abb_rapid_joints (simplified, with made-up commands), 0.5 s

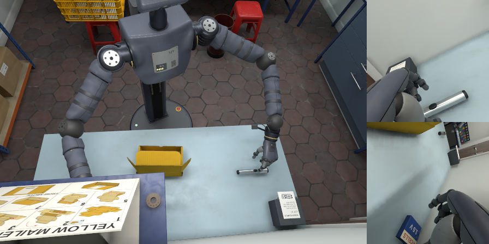R joints 48 52 -43 63 100 -58 -100, 653 -404 66, 49 -10 -87, 19 98 0, 57, tips 15 -3 125, 15 95 126, 6 43 74, -10 40 66, -21 39 60. L joints 68 50 -83 76 97 -25 -4, 673 240 77, 13 -32 -94, -91 34 -24, 39, tips 15 -10 124, 15 -84 126, 6 -43 74, -10 -40 66, -21 -39 59. Torso joints 689. Base. Camera 754 -267 1071, -39 25 -89, 43 90 6
T_ROB_R: MoveAbsJ [48.4,51.8,-43.1,62.6,99.8,-58.1,-99.6], v10, fine, tool0;
T_ROB_R: g_MoveTo 56.9;
T_ROB_R: Set_thumb [14.9,-2.6,124.7];
T_ROB_R: Set_index [14.6,95.3,125.6];
T_ROB_R: Set_middle [6.4,43.2,74.3];
T_ROB_R: Set_ring [-10.2,40.2,65.7];
T_ROB_R: Set_little [-21.2,38.8,59.6];
T_ROB_L: MoveAbsJ [67.6,50.3,-82.8,75.8,96.9,-25.2,-4.3], v10, fine, tool0;
T_ROB_L: g_MoveTo 38.9;
T_ROB_L: Set_thumb [14.6,-9.7,124.4];
T_ROB_L: Set_index [14.9,-83.9,125.8];
T_ROB_L: Set_middle [5.7,-43.4,74.4];
T_ROB_L: Set_ring [-9.7,-40.4,66.2];
T_ROB_L: Set_little [-21.1,-38.6,59.1];
Set_torso [689.2];
Set_base [0.0,0.0,0.0];

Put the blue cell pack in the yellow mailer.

T_ROB_R: MoveAbsJ [48.9,48.7,-42.6,56.1,100.2,-58.5,-104.4], v60, fine, tool0;
T_ROB_R: g_MoveTo 44.5;
T_ROB_R: Set_thumb [14.9,8.4,124.7];
T_ROB_R: Set_index [14.6,84.3,125.7];
T_ROB_R: Set_middle [6.4,43.3,74.8];
T_ROB_R: Set_ring [-10.3,40.3,65.7];
T_ROB_R: Set_little [-20.8,38.7,59.7];
T_ROB_L: MoveAbsJ [67.6,50.2,-82.9,75.7,96.8,-25.2,-4.2], v10, fine, tool0;
T_ROB_L: g_MoveTo 39.1;
T_ROB_L: Set_thumb [14.5,-9.1,124.4];
T_ROB_L: Set_index [14.8,-83.7,125.8];
T_ROB_L: Set_middle [5.7,-43.4,74.5];
T_ROB_L: Set_ring [-9.8,-40.5,66.3];
T_ROB_L: Set_little [-20.7,-38.9,58.3];
Set_base [0.0,0.0,-0.1];
